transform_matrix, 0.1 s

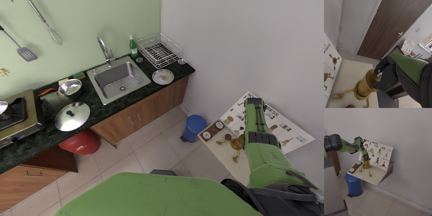R 391 -485 215, -8 -4 -100, -98 -18 9, 25, tips 15 29 123, 25 68 126, 6 69 126, -10 43 56. Base. Camera 120 5 918, 53 4 -84, 7 -100 0
matrix: 0.180 -0.980 -0.083 0.391 -0.983 -0.177 -0.038 -0.485 0.022 0.089 -0.996 0.215; gripper: 0.025; thumb: 0.015 0.029 0.123; index: 0.025 0.068 0.126; middle: 0.006 0.069 0.126; ring: -0.010 0.043 0.056
base: 0.000 0.000 0.000

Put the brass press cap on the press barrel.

matrix: 0.381 -0.923 -0.057 0.387 -0.924 -0.381 0.002 -0.485 -0.023 0.052 -0.998 0.213; gripper: 0.030; thumb: 0.015 0.024 0.124; index: 0.025 0.069 0.126; middle: 0.006 0.071 0.126
base: 0.000 0.000 0.001
